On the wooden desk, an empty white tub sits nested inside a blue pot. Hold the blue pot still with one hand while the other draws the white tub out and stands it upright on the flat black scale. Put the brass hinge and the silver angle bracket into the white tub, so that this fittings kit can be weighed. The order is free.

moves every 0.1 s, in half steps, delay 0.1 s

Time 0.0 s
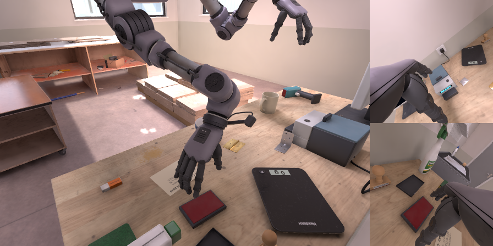C530 R513597346505600495433500425096t515488623i526605624m505606625r484606622l460602603e464512407 L595525448500600500441500581096t515512623i526395624m505394625r484394622l460398603e554521532

hold
Rt500499500i500502499
Rt500492497i501510495m500506497r500503499l500501500
Rt500483491i502517490m500512493r499509495l499506496
Rt500479487i503523484m500520486r498518488l497513490
Rt500483487i502520483m500519485r498519486l495520482
Ri501512489m500512490r498516486
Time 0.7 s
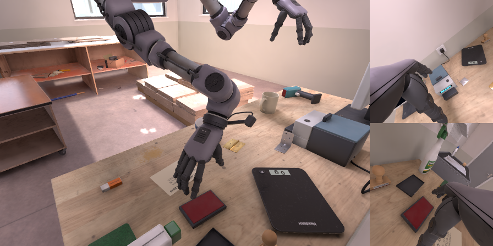C530 R513597346505600496433500425096t515472615i528621617m505619618r483616616l459607600e464512407 L595525448500600500441500581096t515512623i526395624m505394625r484394622l460398603e554521532

Ri501505493m500507493
Rr499505495
Rl499504495
Ri500501500
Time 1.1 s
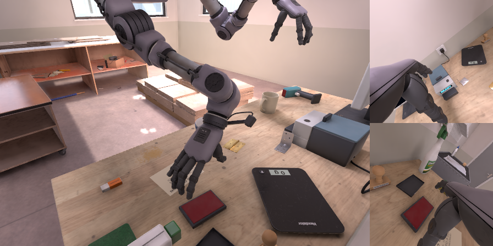C530 R513597346505600495433500425096t515463607i529632605m505632606r481632602l456622586e464512407 L595525448500600500441500581096t515512623i526395624m505394625r484394622l460398603e554521532

Rl499503496 Lr501511501l501502501
Lr504542494l505524507
Lr505562467l511553495
Lr503549448l512559467
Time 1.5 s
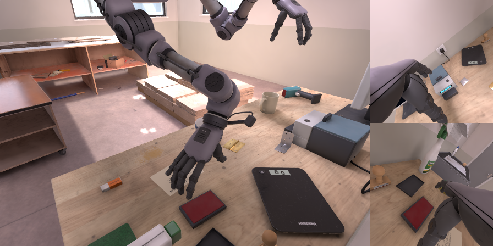C530 R513597346505600495433500425096t515463607i529633605m505633605r481633602l455625582e464512407 L595525448500600500441500581096t515512623i526395624m505394625r486412622l462406607e554521532

Lr501520459l507536454
Lr500503481l501509467
Lr500501493l499498486
Lr500500495l500499494
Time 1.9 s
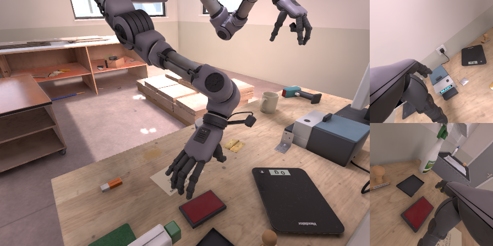C530 R513597346505600495433500425096t515463607i529633605m505633605r481633602l455625581e464512407 L595525448500600500441500581096t515512623i526395624m505394625r489460571l473463566e554521532

B496500500
B487501500
B474501500
B460501500
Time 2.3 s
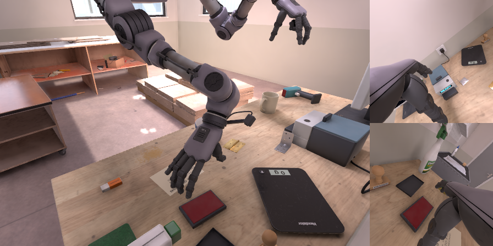C530 R513597347505600495433500425096t515463607i529633605m505633605r481633602l455625581e463512409 L594525449500600500441500581096t515512623i526395624m505394625r489460567l473462560e553521533

B449502500
B440503500
B435503500
B433502500
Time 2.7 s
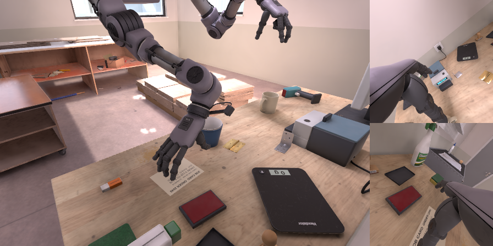C530 R502597364505600496433500425096t515463607i529633605m505633605r481633602l455625581e452512425 L583525465500600500441500581096t515512623i526395624m505394625r489460567l473463560e543521549

B434502500
B437502500
B444503500
B454502500
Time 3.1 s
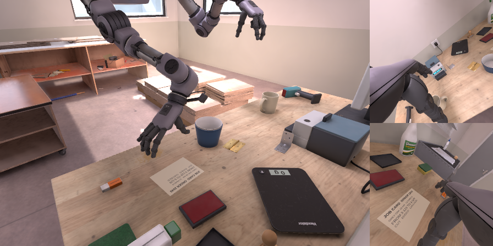C530 R486597387505600496433500425096t515463607i529633605m505633605r481633602l455625581e437512448 L567525488500600500441500581096t515512623i526395624m505394625r489460567l473463560e527521572

B468501500
B480501500
hold
hold
